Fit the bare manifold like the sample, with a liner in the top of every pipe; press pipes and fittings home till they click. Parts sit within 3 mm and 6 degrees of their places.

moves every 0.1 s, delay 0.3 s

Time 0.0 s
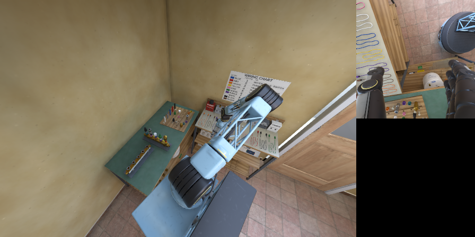C546 R604746439500600500432500427152t500408676i530590678m500590678r470590678e599587366 E452546

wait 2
R500499500
Re500501498
Re499502497
Re499502496
Re499502496
Re499504495
Re499505494
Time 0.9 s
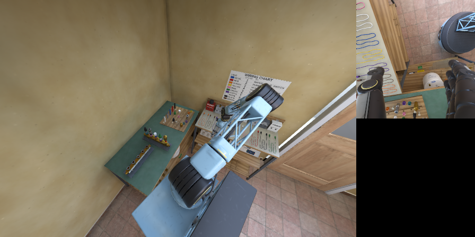C546 R604745439500600500432500427152t500408676i530590678m500590678r470590678e599586365 E452546

Re499505493
R499499499e499505493
Re498506493
Re498506492
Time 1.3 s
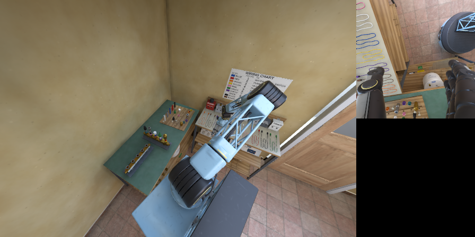C546 R604739439500600500432500427152t500408676i530590678m500590678r470590678e599581363 E452546

Re498508492
Re498508492
Re498508492
Re498508493
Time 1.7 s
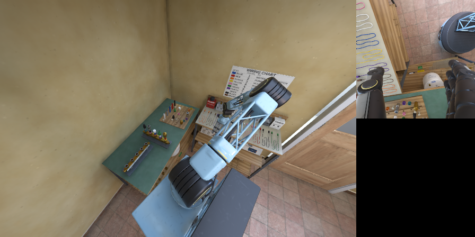C546 R604730439500600500432500427152t500408676i530590678m500590678r470590678e598575361 E452546

Re497508493
Re497509492
Re497509492
Re497509492
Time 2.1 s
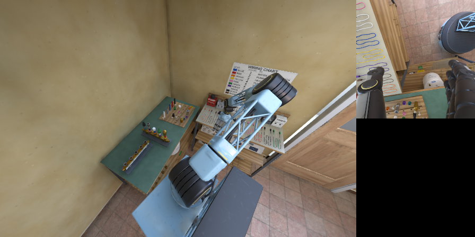C546 R604721439500600500432500427152t500408676i530590678m500590678r470590678e597569357 E452546

Re497509492
R499500500e497509493
Re498508494
Re498507495
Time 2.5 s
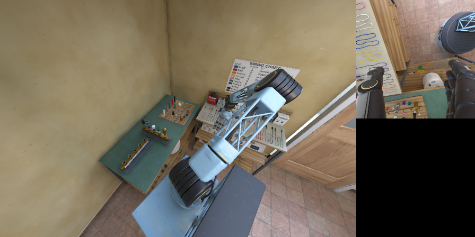C546 R604712439500600500432500427152t500408676i530590678m500590678r470590678e595564354 E452546

Re498506496
R500501500
Re499504498
R500501500
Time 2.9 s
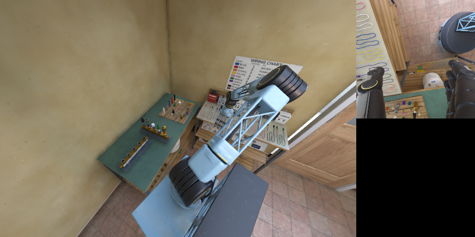C546 R604704439500600500432500427152t500408676i530590678m500590678r470590678e594560351 E452546

hold
hold
hold
hold
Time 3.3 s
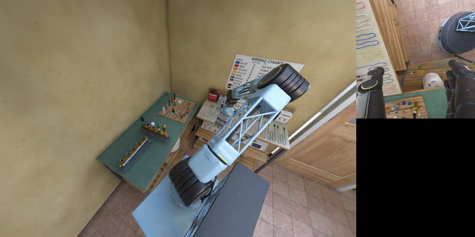C546 R604701439500600500432500427152t500408676i530590678m500590678r470590678e593558350 E452546

Ri500505498r500505498
Ri500516492r500516492
Ri500522488r500522488
Ri500523486r500523486
Ri500516489r500516489
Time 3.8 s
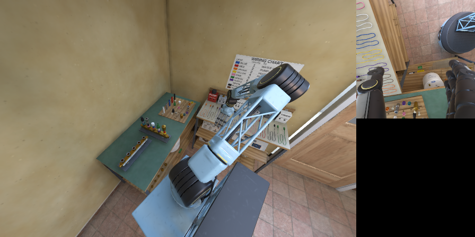C546 R604701439500600500432500427152t500408676i530593677m500590678r470593677e594558350 E452546

Ri500513490r500513490
Ri500509493r500509493
hold
R499499499t500502500m500499500
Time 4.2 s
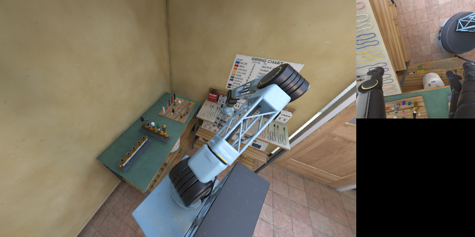C546 R604701439500600500432500427152t500407676i530617663m500590678r470617663e594558350 E452546

R491493496500502500500t500505500m500495500e487487502
R482486492500505500500t500508500m500492500e477476502
R466487486500510500500t500510500m500490500e469470502
R455494479500513501500t500510500m500490500e463468504
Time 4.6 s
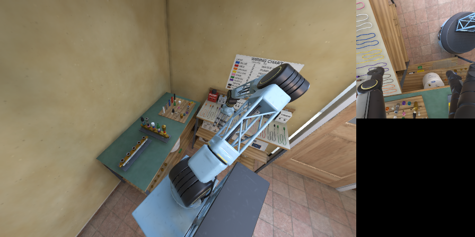C546 R604701439500600500432500427152t500408676i530625657m500589678r470625657e593558350 E453546

R450500476500514501500t500509499m500490499
R449501477499515501500t500507499m500490499
R449502476499515501500t500506500m500490500
R449502476499515501500t500506500m500490500
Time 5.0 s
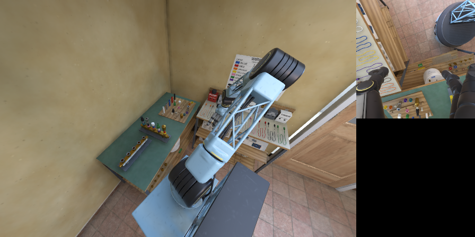C546 R588697432499600500421500439134t500420676i530625657m500577679r470625657e581546351 E452546

R449502476499515501500t500507500m500489500
R449502477500515501500t500508500m500488500
R449502477500514501500t500508500m500488500
R448502477499514501500t500509500m500488500
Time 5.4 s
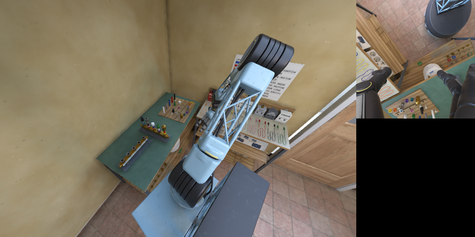C546 R566698422499600500409499458114t500427676i530625657m500564678r470625657e566536353 E452546

R448502476499515501500t500509500m500488500
R449502476499515501500t500509500m500488500
R449502476499514501500t500509500m500488500
R449502477500514501500t500509500m500488500
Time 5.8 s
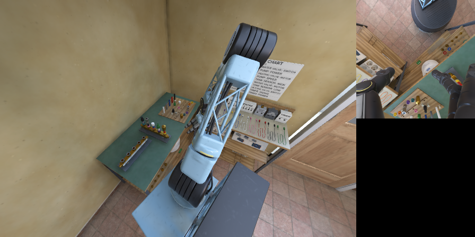C546 R544699412498600500402498480091t500436676i530625657m500550678r470625657e551529354 E452546

R450502478500514501500t500509500m500495500
R450502478500514502500t500510500m500495500
R450503477499514502500t500511500m500496500e472496500
R450502477499515501500t500512500e475497500
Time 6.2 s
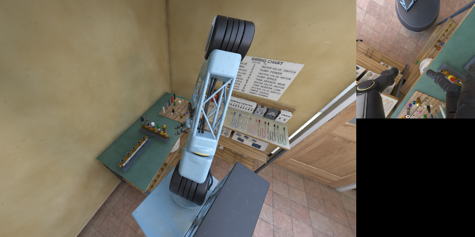C546 R522700402498600501400498502067t500446676i530625657m500536678r470625657e534525356 E452546

R453502478500514501500t500512500e472497500
R457502480500512501500t500503499m500496499e472498500
R465502484499510501500t500501499m500499500e477499499
R475501488499507501500t500503500m500501500e483499499
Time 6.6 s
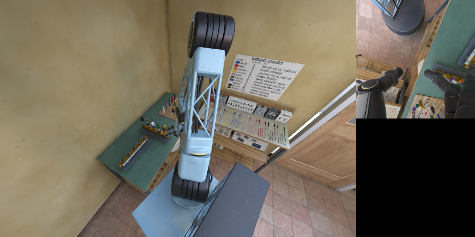C546 R501701393497600501403496524051t500458676i530625657m500532678r470625657e520522356 E452546

R486500494500504501500t500504499m500495499e491499499
R495500498t500517496i500497503m500476492r500497503e498500500
Rt500501500i500499500m500501500r500499500e502501501
Rt500501501i500500499r500500499
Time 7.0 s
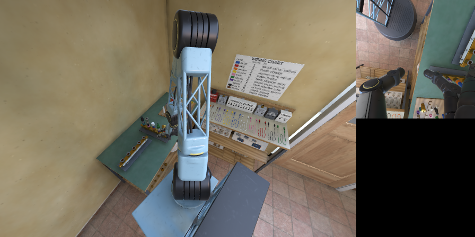C546 R487701387496600501407496537046t500462676i530625657m500531678r470625657e509521355 E452546

Rt500496502i500502498r500502498
E511500
E536501
E570501
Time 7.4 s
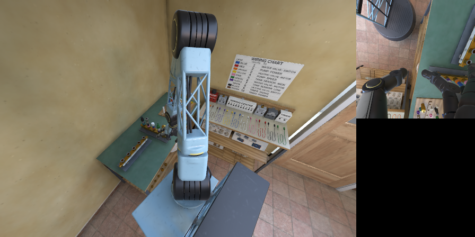C546 R487701387496600502407496537038t500467675i530623658m500528677r470623658e508521355 E452546

E603502
E625502
E632502
E623502
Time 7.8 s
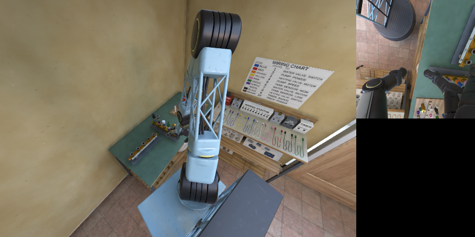C546 R514701386496600502415495552042t500466676i530625657m500531678r470625657e529521352 E462546

E600502
E565501
hold
hold
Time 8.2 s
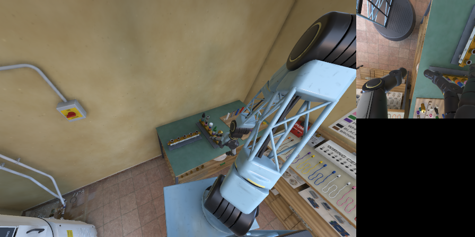C547 R591701355498600504454495589042t500466676i530625657m500531678r470625657e587521318 E493547

hold
hold
hold
hold
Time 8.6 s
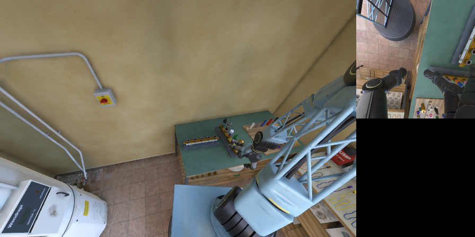C547 R610701338499600504469495595042t500466676i530625657m500531678r470625657e600521302 E503547

hold
B500500497
B500500492
B500500484
B500500476
B500500469
B500500463
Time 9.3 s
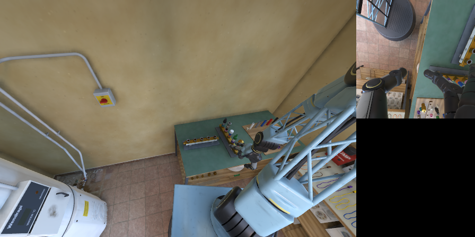C547 R611701338499600504470496595042t500466676i530625657m500531678r470625657e600521302 E503547

B500500456
R501500499 B500500450
B500500444
B500500439
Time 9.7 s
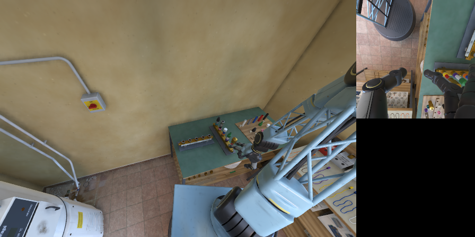C547 R611701338499600504470496595042t500466676i530625657m500531678r470625657e600521302 E503547

B500500435
B500500431
B500500427
B500500424
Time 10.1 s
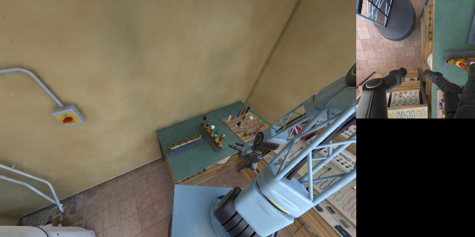C547 R611701338499600504470495595042t500466676i530625657m500531678r470625657e600521301 E503547

B500500422
B500500420
B500500419
B500500419
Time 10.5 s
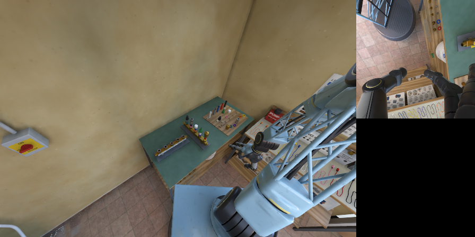C547 R611701338498600504470495595042t500466676i530625657m500531678r470625657e600521301 E503547

B500500420
B500500422
B500500424
B500500426
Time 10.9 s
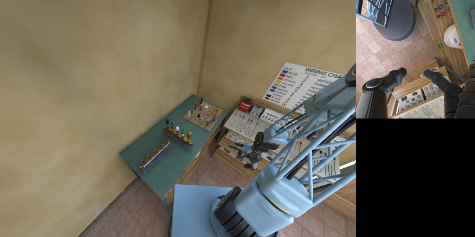C547 R611701338498600504470495595042t500466676i530625657m500531678r470625657e600521301 E503547

B500500429
B500500433
B500500437
B500500442
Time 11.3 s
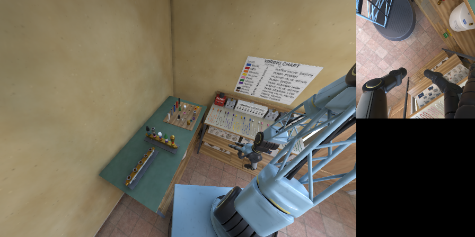C547 R611701338498600504470495595042t500466676i530625657m500531678r470625657e600521301 E503547

B500500448
B500500454
B500500461
B500500467
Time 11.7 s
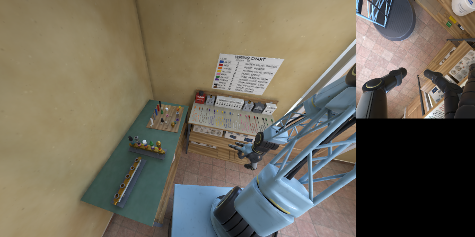C547 R611701338498600504470495595042t500466676i530625657m500531678r470625657e600521301 E503547

R499500500 B500500474
B500500481
B500500489
R499500501
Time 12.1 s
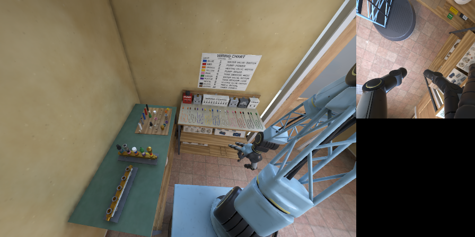C547 R611701338498600504470495595042t500466676i530625657m500531678r470625657e600521301 E503547

B505500499
B513500500
B521500500
B529500500
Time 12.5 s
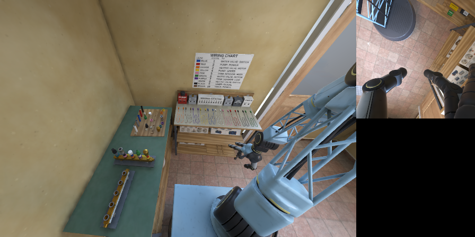C547 R611701338498600504470495595042t500466676i530625657m500531678r470625657e600521302 E503547

B537500500
B544500500
R500500501 B551500500
B557500500
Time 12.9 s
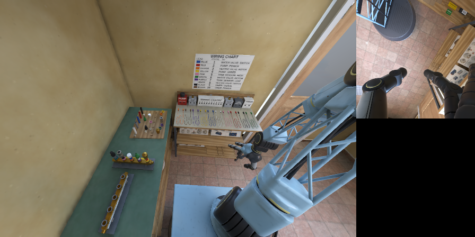C547 R610701338499600504470495595042t500466676i530625657m500531678r470625657e600521302 E503547

B561500499
B565500499
B569500499
B571500499
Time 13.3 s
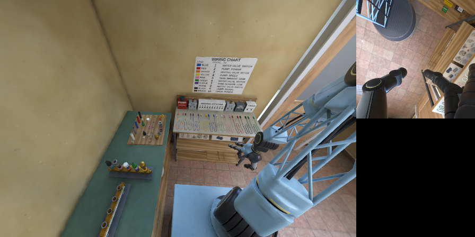C547 R611701338499600504470495595042t500466676i530625657m500531678r470625657e600521302 E503547

B572500499
B572500500
B571500499
B569500499
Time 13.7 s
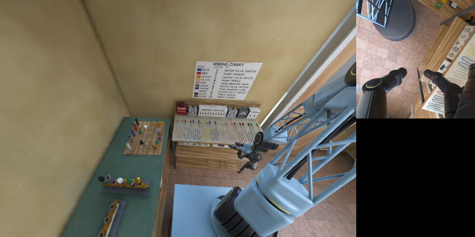C547 R611701338499600504470495595042t500466676i530625657m500531678r470625657e600521301 E503547

B566500499
B561500500
B556500499
B551500499
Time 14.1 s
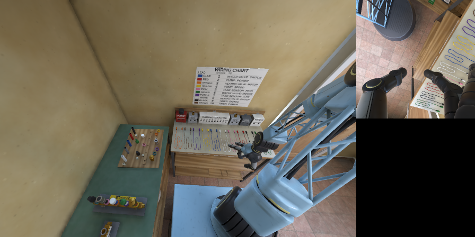C547 R611701338499600504470496595042t500466676i530625657m500531678r470625657e600521301 E503547

B545500500
B537500500
B529500500
B521500500
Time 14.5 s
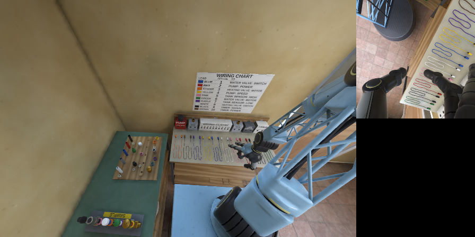C547 R611701338499600504470496595042t500466676i530625657m500531678r470625657e600521301 E503547

B512500500
hold
B501500505
B500500513
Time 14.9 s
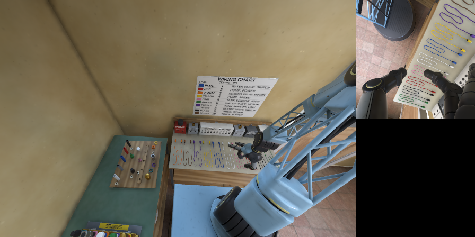C547 R610701338499600504470496595042t500466676i530625657m500531678r470625657e600521301 E503547

B500500521
B499500529
B499500537
R499500500 B500500544
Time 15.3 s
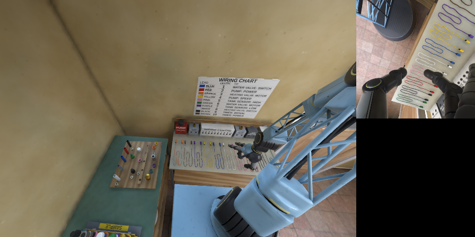C547 R610701338498600504470495595042t500466676i530625657m500531678r470625657e600521302 E503547

R499500501 B500500550
B500500557
B500500562
B500500567
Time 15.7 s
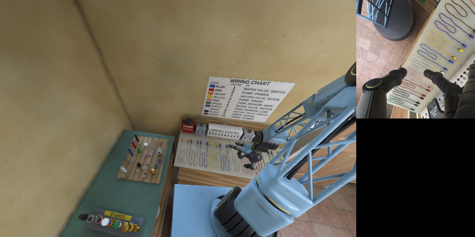C547 R610701338498600504470495595042t500466676i530625657m500531678r470625657e600521302 E503547

B500500571
B500500575
R499500500 B500500577
B500500579
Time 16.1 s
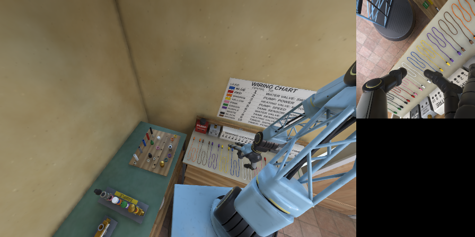C547 R610701338498600504470495595042t500466676i530625657m500531678r470625657e600521302 E503547

B500500580
B500500580
B500500578
B500500577
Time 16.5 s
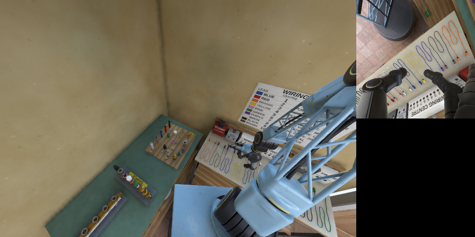C547 R610701338499600504470496595042t500466676i530625657m500531678r470625657e600521302 E503547

B500500575
B500500571
B500500567
B500500562
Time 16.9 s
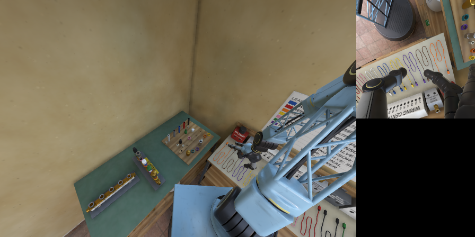C547 R610701338499600504470496595042t500466676i530625657m500531678r470625657e600521302 E503547

B500500557
B500500551
R501500500 B500500544
B500500537
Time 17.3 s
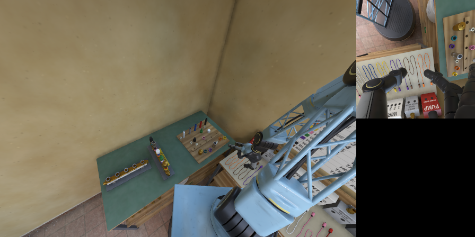C547 R610701338499600504470496595042t500466676i530625657m500531678r470625657e599521302 E503547

B500500529
B500500521
R500500499 B500500513
R501500499 B500500506
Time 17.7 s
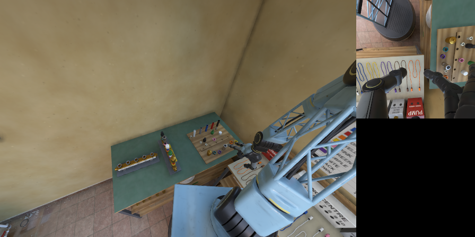C547 R610701338499600504470496595042t500466676i530625657m500531678r470625657e600521302 E503547

hold
hold
hold
R499495509
